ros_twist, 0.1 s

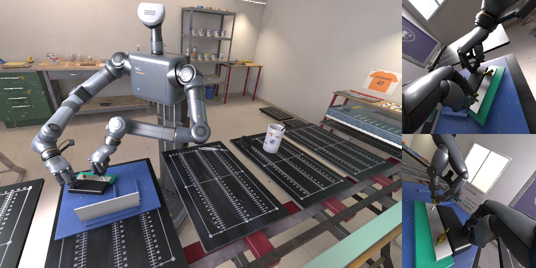R 614 -24 40, 3 42 -91, 34 85 41, 0, tips 17 42 121, 24 54 126, 6 49 123, -13 42 59. L 519 35 67, 0 -1 -100, -98 18 0, 0, tips 17 -39 123, 24 -53 124, 6 -54 124, -14 -43 56. Base. Camera 918 652 648, -80 -33 -50, -42 90 8

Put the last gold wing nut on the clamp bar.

right_twist: {linear: {x: 0.000, y: 0.000, z: 0.000}, angular: {x: 0.00, y: 0.00, z: 0.00}}
right_gripper: {position: 0.000}
right_thumb: {thumb_x: 0.018, thumb_y: 0.152, thumb_z: -0.061}
right_index: {index_x: -0.010, index_y: -0.089, index_z: -0.036}
right_middle: {middle_x: 0.000, middle_y: -0.080, middle_z: -0.042}
right_ring: {ring_x: 0.001, ring_y: 0.003, ring_z: 0.011}
left_twist: {linear: {x: 0.000, y: 0.000, z: 0.000}, angular: {x: 0.00, y: 0.00, z: 0.00}}
left_gripper: {position: 0.000}
left_thumb: {thumb_x: 0.000, thumb_y: 0.000, thumb_z: 0.000}
left_index: {index_x: 0.000, index_y: 0.000, index_z: 0.000}
left_middle: {middle_x: 0.000, middle_y: 0.000, middle_z: 0.000}
left_ring: {ring_x: 0.000, ring_y: 0.000, ring_z: 0.000}
cmd_vel: {linear: {x: 0.000, y: 0.000}, angular: {z: 0.00}}
